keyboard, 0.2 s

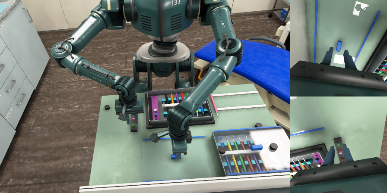R -114 735 558, 0 100 -1, -100 0 -4, 26. L 63 737 404, 0 100 0, -1 0 100, 34. Base. Camera 1647, -6 72 69, 100 8 0

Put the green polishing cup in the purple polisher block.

R> d1 f9 s1
